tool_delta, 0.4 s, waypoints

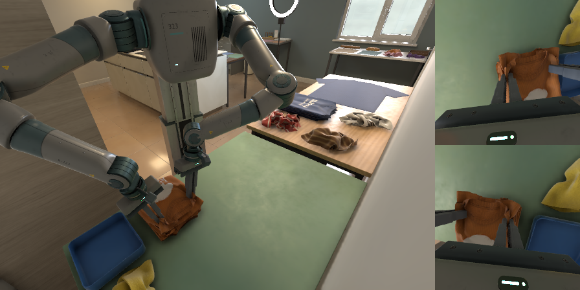R -235 611 437, 15 98 15, -68 21 -70, 7. L -132 612 545, -14 98 -15, -68 -21 -70, 7. Base. Camera 699, -2 57 82, 100 4 0

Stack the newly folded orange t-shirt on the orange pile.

R498502505500500500498 L500500504500499501499 B500500500
